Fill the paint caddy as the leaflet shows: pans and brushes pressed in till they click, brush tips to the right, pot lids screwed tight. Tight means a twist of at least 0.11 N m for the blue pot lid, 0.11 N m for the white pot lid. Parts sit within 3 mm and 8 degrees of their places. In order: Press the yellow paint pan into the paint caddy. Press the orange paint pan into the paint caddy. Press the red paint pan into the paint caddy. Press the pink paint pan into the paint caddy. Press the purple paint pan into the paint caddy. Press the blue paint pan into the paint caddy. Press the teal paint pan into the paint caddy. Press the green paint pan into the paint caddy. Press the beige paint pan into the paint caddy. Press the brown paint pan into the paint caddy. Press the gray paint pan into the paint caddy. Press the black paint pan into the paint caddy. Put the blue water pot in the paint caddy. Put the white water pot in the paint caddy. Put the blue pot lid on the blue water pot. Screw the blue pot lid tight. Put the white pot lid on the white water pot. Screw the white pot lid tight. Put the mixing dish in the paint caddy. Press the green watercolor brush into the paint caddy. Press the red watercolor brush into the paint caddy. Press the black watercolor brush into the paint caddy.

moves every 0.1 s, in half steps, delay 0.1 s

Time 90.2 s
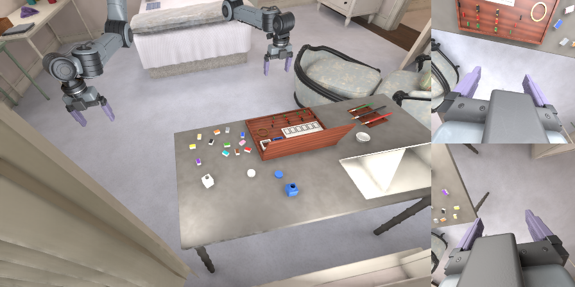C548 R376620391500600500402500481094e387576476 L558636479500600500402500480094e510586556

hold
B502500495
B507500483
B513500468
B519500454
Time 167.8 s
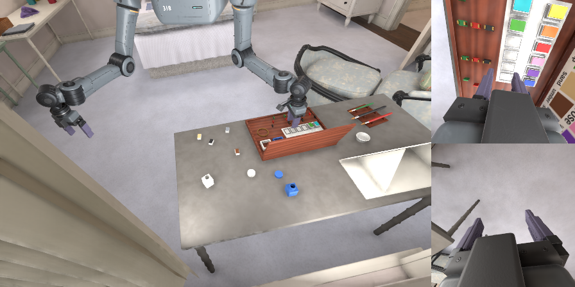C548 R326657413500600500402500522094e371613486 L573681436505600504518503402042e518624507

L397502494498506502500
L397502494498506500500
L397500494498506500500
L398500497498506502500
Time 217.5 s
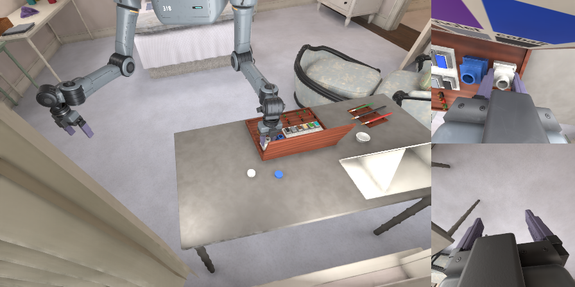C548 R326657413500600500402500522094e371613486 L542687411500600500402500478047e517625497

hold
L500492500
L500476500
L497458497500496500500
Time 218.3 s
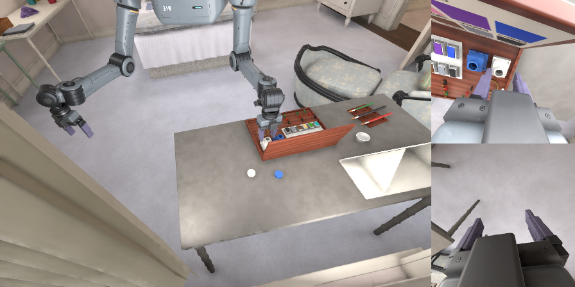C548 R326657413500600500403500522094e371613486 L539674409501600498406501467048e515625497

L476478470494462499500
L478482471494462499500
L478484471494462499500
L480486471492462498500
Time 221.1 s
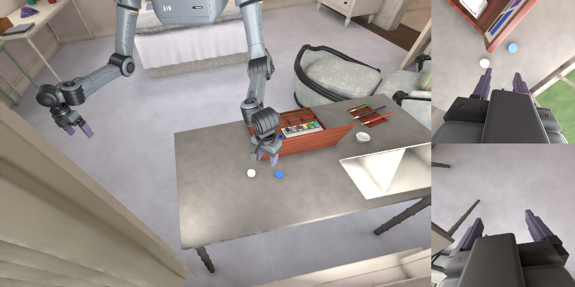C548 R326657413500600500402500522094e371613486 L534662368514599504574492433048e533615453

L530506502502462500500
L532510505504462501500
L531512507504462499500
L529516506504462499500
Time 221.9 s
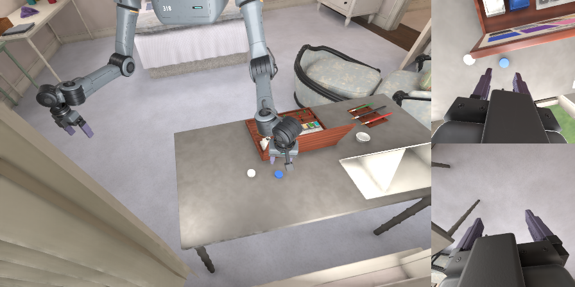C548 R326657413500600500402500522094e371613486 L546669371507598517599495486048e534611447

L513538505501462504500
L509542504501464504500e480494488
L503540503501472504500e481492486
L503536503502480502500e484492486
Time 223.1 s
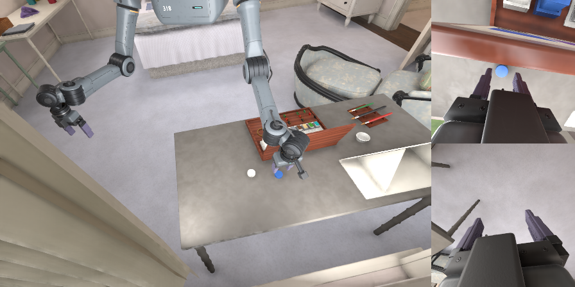C548 R326657413500600500402500522094e371613486 L549684372496598520598500520048e527608440

L498540500
L498536500
L500526500
L500516500500500500479
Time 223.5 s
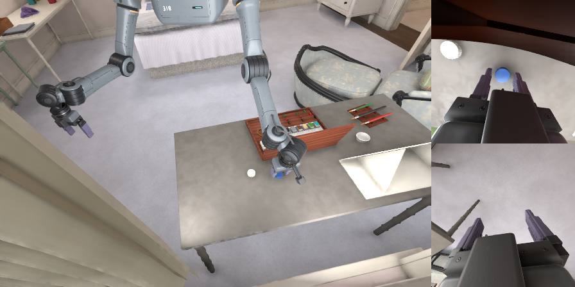C548 R326657413500600500403500522094e371613486 L549693372496598521598500519048e526605437

hold
L502504498
hold
L500500500
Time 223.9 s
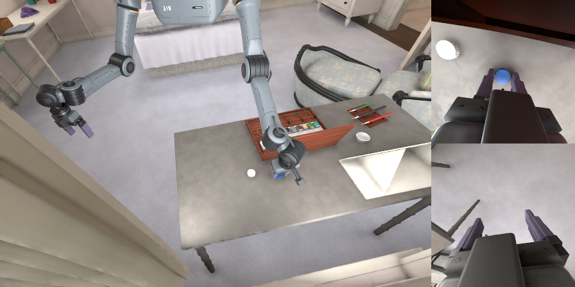C548 R326657413500600500403500522094e371613486 L549695372496598521598500520034e526604436

hold
hold
L500500500500500500492
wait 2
L500486500500500500490
L506466501500502500500
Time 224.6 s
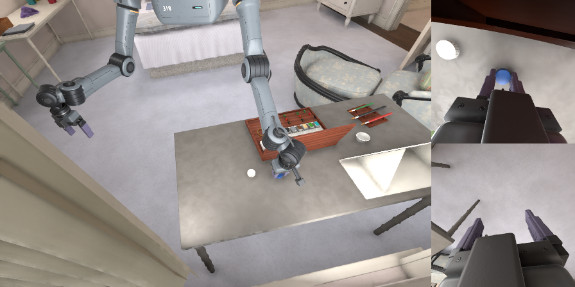C548 R326657413500600500402500522094e371613486 L549694372496598521598500520033e526604436

L523446505501512496500
L545432510501522494500
L559426513501530496500
L565426514498534498500
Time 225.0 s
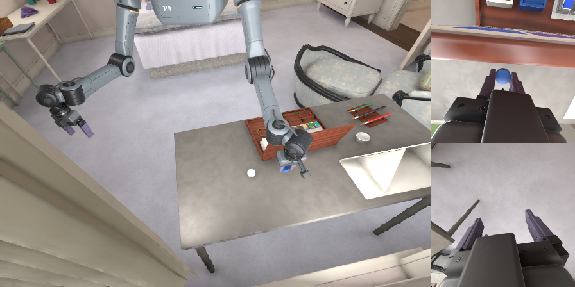C548 R326657413500600500402500522094e371613486 L555681373501598520600497508033e529608441

L563434513495536495500
L559440513491536494500
L556444514490536492500
L559446513490534490500
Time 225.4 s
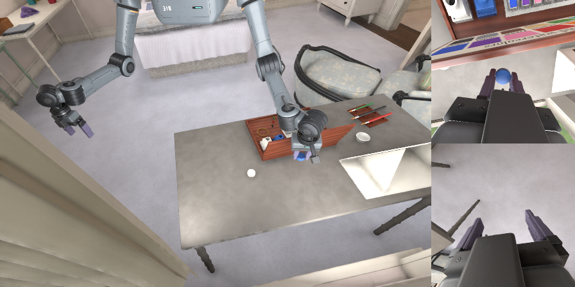C548 R326657413500600500403500522094e371613486 L569667376510599513598492481033e541612451

L556448514492534490500
L554450516492534490500
L553450520494536489500
L550452523499536487500e527504545
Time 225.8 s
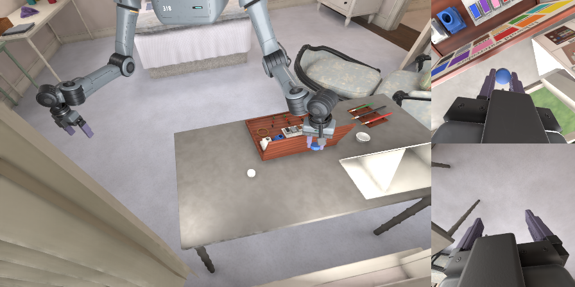C548 R326657413500600500402500522094e371613486 L581655379520598502588483457033e550613461

L544454532501534488500
L532462540502532490500
L512476548504530493500
L491490553506528493500
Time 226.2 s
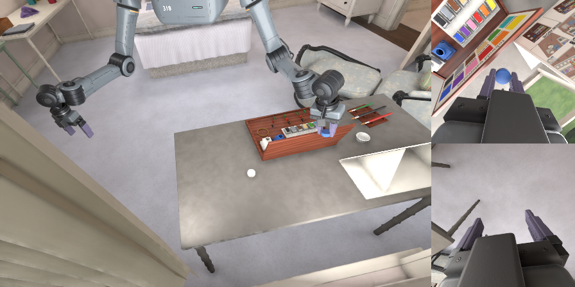C548 R326657413500600500403500522094e371613486 L589646387528596497572476435033e556614471

L466506554505532495500
L450518553505534495500
L440524551509536498500
L437528548512534501500
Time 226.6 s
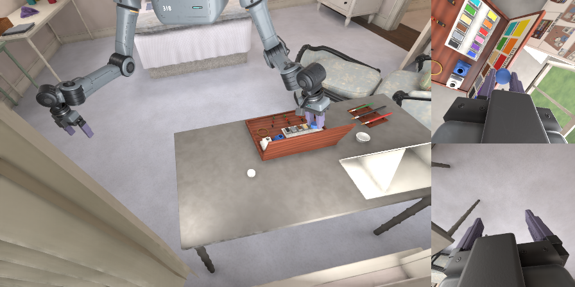C548 R326657413500600500402500522094e371613486 L581647399531595493553476418033e556617486

L435532543515530505500
L438534542520528510500
L438540540522528513500
L439548538520526510500
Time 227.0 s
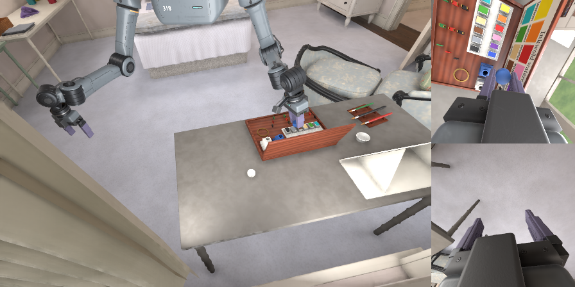C548 R326657413500600500403500522094e371613486 L567654409525597498533490406033e551619496

L451556530515518507500
L465556519507510506500
L481546510
L493530503
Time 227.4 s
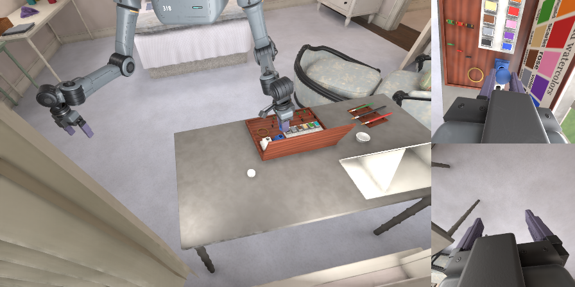C548 R326657413500600500402500522094e371613486 L557666414520598504521500402033e545621500

L500516500
hold
hold
hold
L500512500
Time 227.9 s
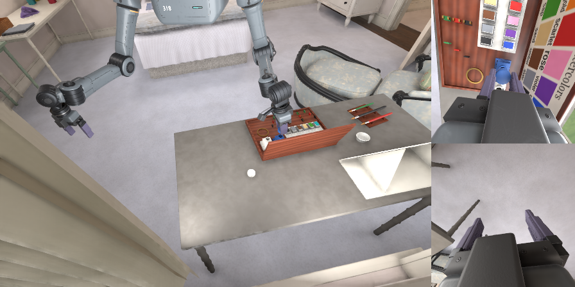C548 R326657413500600500402500522094e371613486 L557669414520598504521500402033e543621501

L500526498
L500532498
L500528500
L500520500
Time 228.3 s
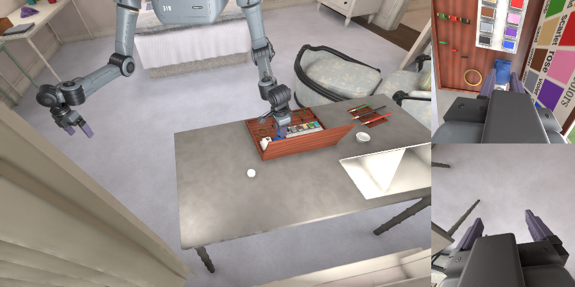C548 R326657413500600500402500522094e371613486 L557674414520598504521500402033e542622501

L500514500
L500512500
L500510500
hold
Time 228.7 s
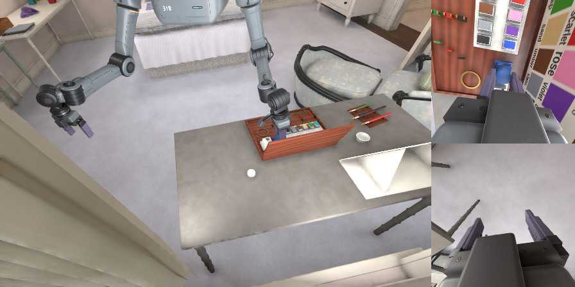C548 R326657413500600500402500522094e371613486 L557678414520598504521500402033e540622501

hold
hold
L500502500
L500504500
L500504500
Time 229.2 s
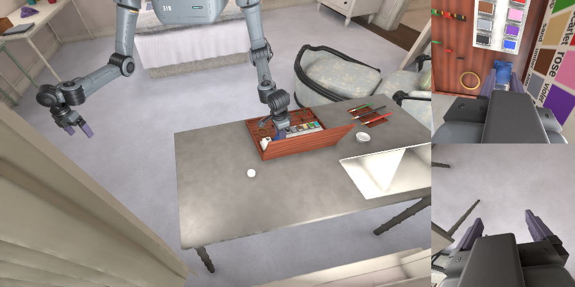C548 R326657413500600500402500522094e371613486 L557679414520598504521500402033e540622501

L500504500
L500502500
L500500500500500500514
L500500500500500500512
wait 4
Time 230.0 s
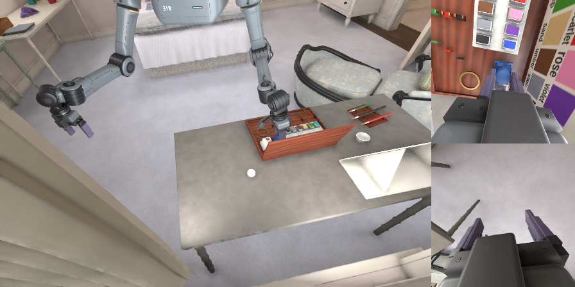C548 R326657413500600500402500522094e371613486 L557679414520598504521500402033e540622501

hold
hold
hold
L500500498499500506500
L500500498497500514500
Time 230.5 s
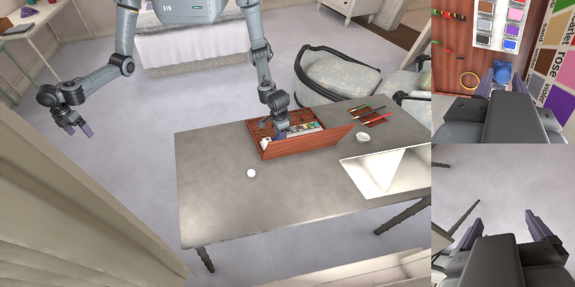C548 R326657413500600500402500522094e371613486 L557679414520598504521500402045e540622501

L498500500496500520500
L498502502495500523500
L500502500496500520500
L500502500497500514500
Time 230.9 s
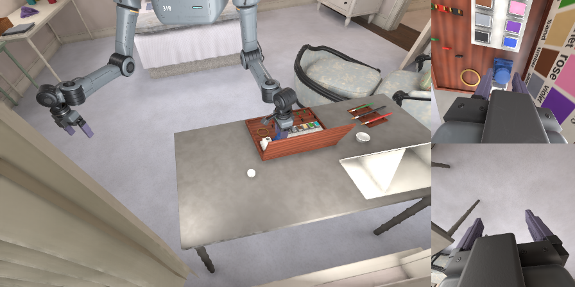C548 R326657413500600500403500522094e371613486 L557679414506600501521500402045e526625499

hold
hold
hold
L500498500500500500460
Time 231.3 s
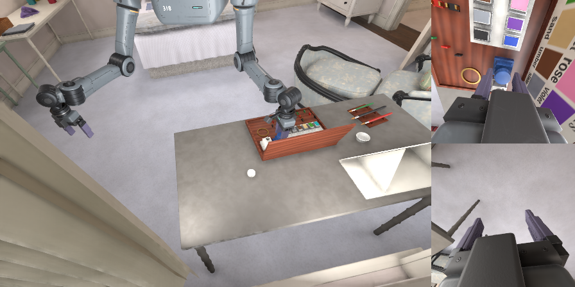C548 R326657413500600500402500522094e371613486 L557679414500600500521500402045e521625496

L500500500500500500460
L500500500500500500460
L500500500500500500460
hold
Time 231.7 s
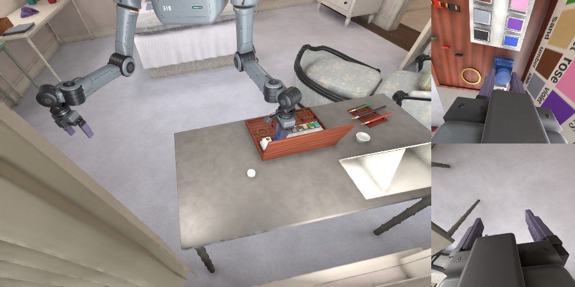C548 R326657413500600500402500522094e371613486 L557679414500600500521500402033e521625496

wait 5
L500502500
L500504500500508500500
L500506500500546500500
L500506500500586500500
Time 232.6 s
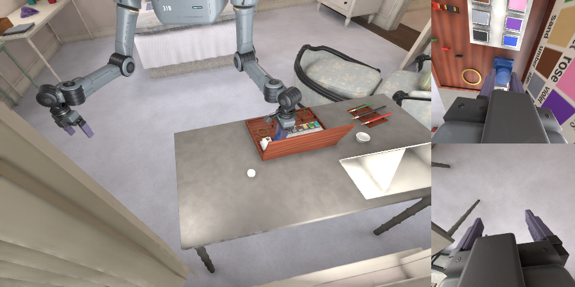C548 R326657413500600500402500522094e371613486 L557679414500600500514500401033e521625496

L500506500500606500500
L500506500500610500500
L500506500500610500500
L500506500500610500500
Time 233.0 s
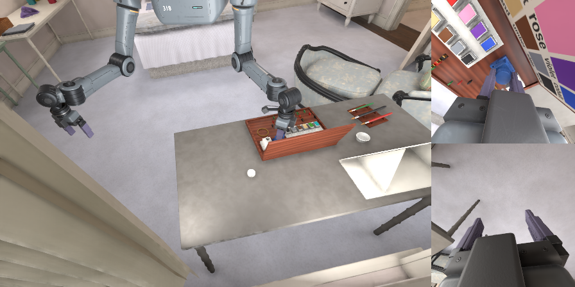C548 R326657413500600500402500522094e371613486 L557680414500600500440500420033e518625496

L500506500500610500500
L500506500500610500500
L500506500500610500500
L500506500500610500500
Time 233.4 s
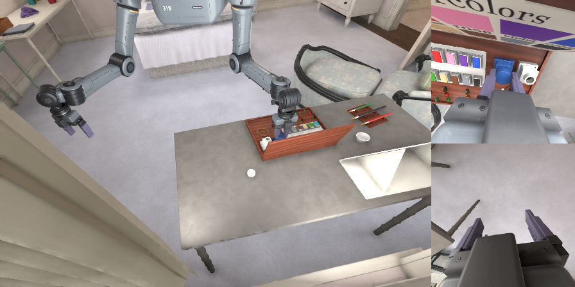C548 R326657413500600500402500522094e371613486 L557680414500600500400500491033e515625494

L502506500500610500500
L502506500500610500500
L502506500500610500500
L502506500500610500500
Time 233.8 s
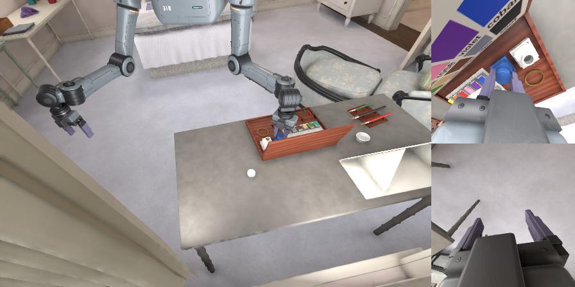C548 R326657413500600500402500522094e371613486 L557680414500600500426500568033e514625490

L502506500500610500500
L502506500500610500500e502498472
L502506500498610500500
L502506500498602500500
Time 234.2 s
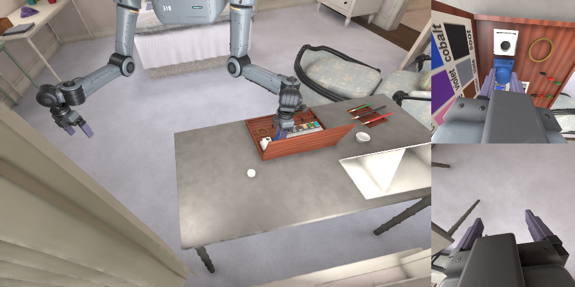C548 R326657413500600500402500522094e371613486 L557680414500600500501500600033e513625484

L502506500500564500500e509500498
hold
hold
hold
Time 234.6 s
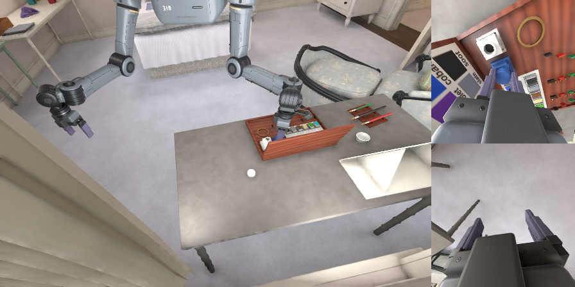C548 R326657413500600500403500522094e371613486 L557680414499600500538500592033e512624481

L500502500500502498514
L500500500500494498508
L502500500498456500500
L500500500498414500500
L500500500500396500500
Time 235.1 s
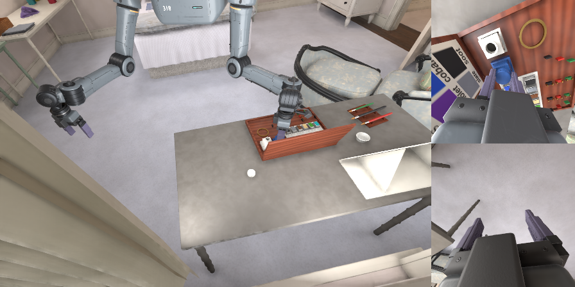C548 R326657413500600500402500522094e371613486 L557680414500600500525500597033e512624483

L500500498500394500500
L500500500500396500500
L500500500500396500500
L500502500500394500500
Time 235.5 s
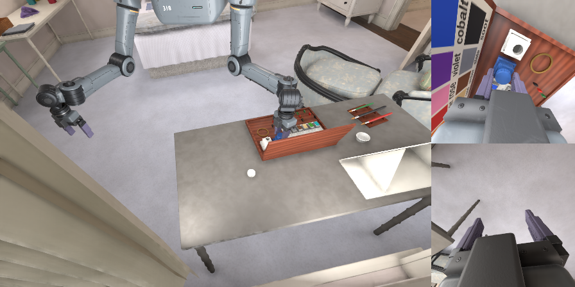C548 R326657413500600500403500522094e371613486 L557680414500600500448500585041e513625488

L500500500500394498500
L500500500500396498500
L500500500500396500500
L500500500500394500500
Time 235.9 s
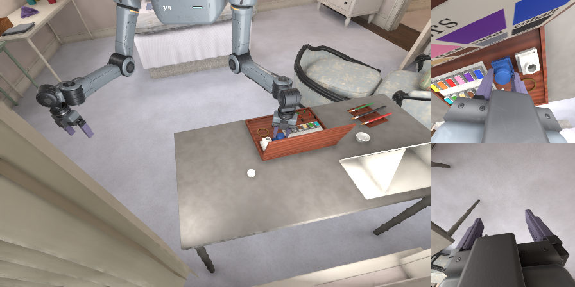C548 R326657413500600500403500522094e371613486 L557680414500600500402500521041e515625493

L500500500500396500500
L500500500498396500500
L500500500498396500500
L500500500500394500500
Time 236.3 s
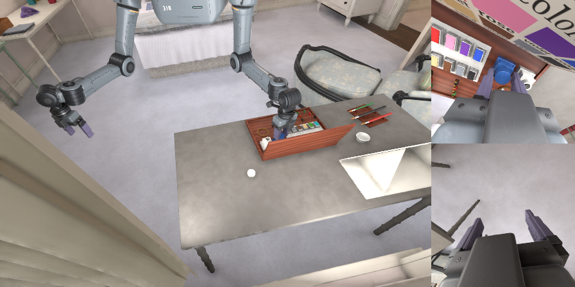C548 R326657413500600500402500522094e371613486 L557680414500600500418500443041e517625495

L500500500502394500500
L500500500500396500500
L500500500500396500500
L500500500500394500500
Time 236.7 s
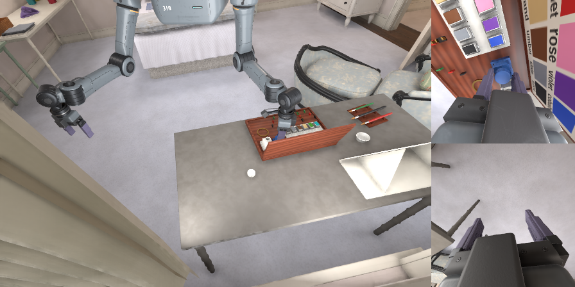C548 R326657413500600500402500522094e371613486 L557680414500600500485500401041e520625496

L500500498500394500500
L500500500500396500500
L500500500500396500500
L500500500500394500500
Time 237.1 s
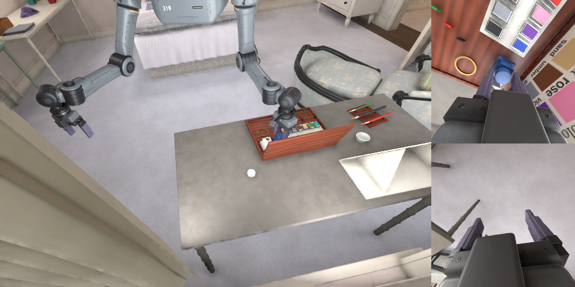C548 R326657413500600500402500522094e371613486 L557680414500600500561500421041e524625495

L500500500500402500500
L500500500502440500500
L500500500502480500500e502500500
hold
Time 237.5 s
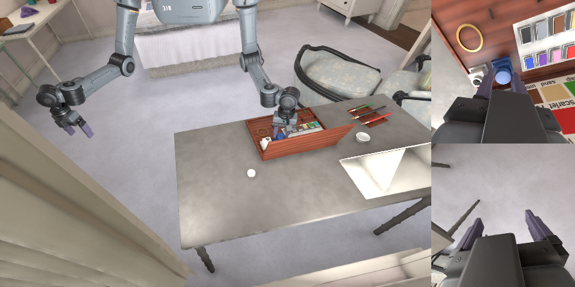C548 R326657413500600500402500522094e371613486 L557680414500600500597500476041e528625493

L500502502500502500490
L500500500
hold
hold
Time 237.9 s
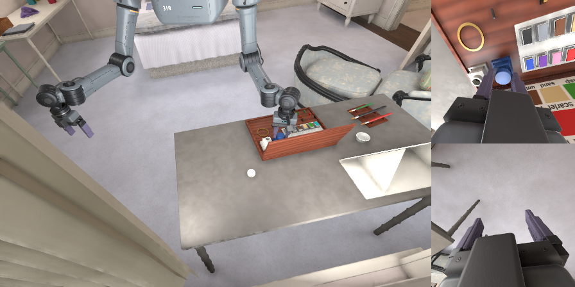C548 R326657413500600500402500522094e371613486 L557680414500600500597500476037e527625493

L500500500500508500500
L500500500500546500500
L500500500500586500496
L500500500500604500500
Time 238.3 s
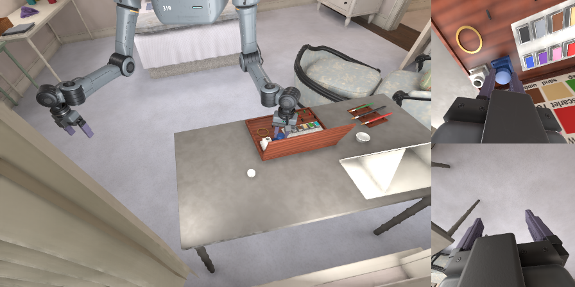C548 R326657413500600500402500522094e371613486 L557680414500600500592500462034e526625494

L500500500498608500500
L500500500498610500500
L500500498500608500500
L502500498500608500500
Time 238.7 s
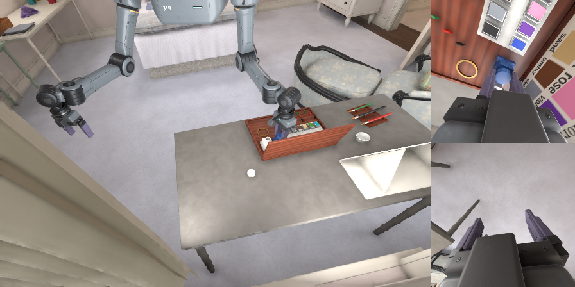C548 R326657413500600500402500522094e371613486 L557680414500600500535500406033e522625496

L502500498500608500500
L500500498500608500500
L500500498500608500500
L500500498498608500500
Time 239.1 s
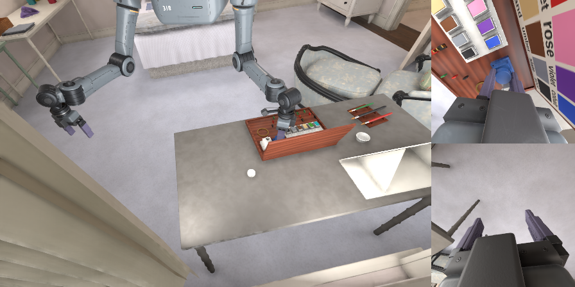C548 R326657413500600500402500522094e371613486 L557680414500600501454501411033e519625496

L500500500498608500500
L500500498500608500500
L500500498500608500500
L500500498500608500500
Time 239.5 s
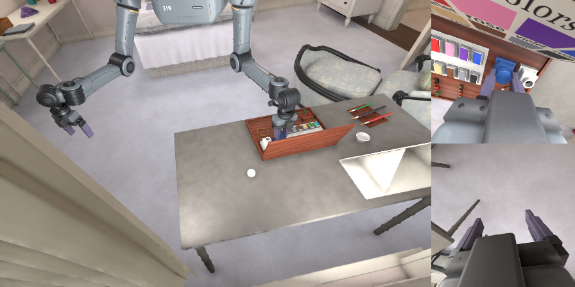C548 R326657413500600500402500522094e371613486 L557680414500600500403500474033e516625495

L500500500500608500500
L500500498500608500500
L500502498500608500500
L500502500500608500500
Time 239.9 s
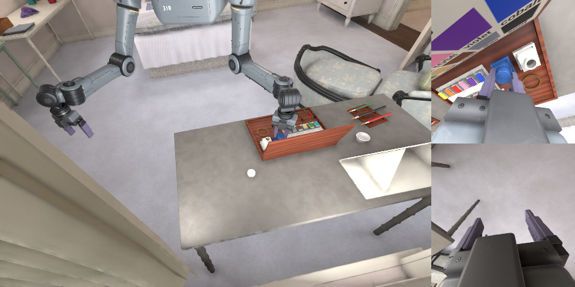C548 R326657413500600500402500522094e371613486 L557680414500600500416500554033e514625491

L500500500500608500500
L500500500500608500500
L500502498500608500500
L500500498500608500500
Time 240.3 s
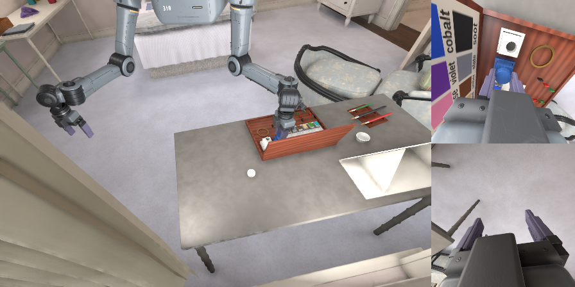C548 R326657413500600500403500522094e371613486 L557680414500600500484500599033e513625487

L500500498500600500500
L500500498500562500500
L500500500500520500500
hold
